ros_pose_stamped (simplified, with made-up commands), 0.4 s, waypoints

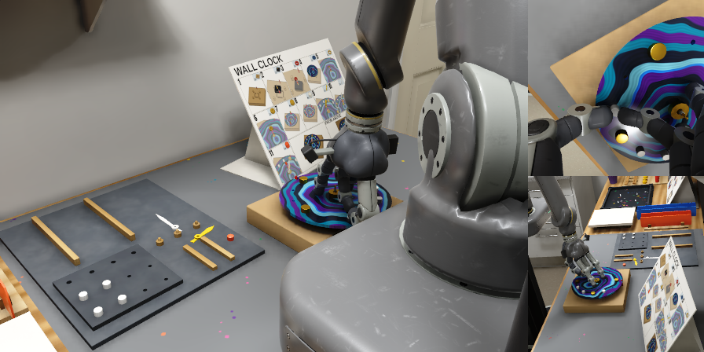R 399 -214 74, 9 -4 -100, 90 -43 10, 5, tips 0 -16 158, 30 95 176, 0 12 161, -30 96 176. Base. Camera -107 379 529, 71 -55 -44, -62 -79 -1
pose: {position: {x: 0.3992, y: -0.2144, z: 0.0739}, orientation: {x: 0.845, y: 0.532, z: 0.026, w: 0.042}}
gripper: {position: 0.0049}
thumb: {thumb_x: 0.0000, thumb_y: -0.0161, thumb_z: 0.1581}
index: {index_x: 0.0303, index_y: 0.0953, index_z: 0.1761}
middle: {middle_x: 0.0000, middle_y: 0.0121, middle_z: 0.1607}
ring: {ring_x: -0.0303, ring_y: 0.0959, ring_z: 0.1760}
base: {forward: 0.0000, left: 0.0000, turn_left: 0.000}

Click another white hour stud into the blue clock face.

pose: {position: {x: 0.3992, y: -0.2143, z: 0.0733}, orientation: {x: 0.846, y: 0.532, z: 0.024, w: 0.037}}
gripper: {position: 0.0142}
thumb: {thumb_x: 0.0000, thumb_y: -0.0202, thumb_z: 0.1583}
index: {index_x: 0.0303, index_y: 0.0992, index_z: 0.1741}
middle: {middle_x: 0.0000, middle_y: 0.0180, middle_z: 0.1608}
ring: {ring_x: -0.0303, ring_y: 0.0998, ring_z: 0.1738}
base: {forward: 0.0000, left: -0.0001, turn_left: 0.000}
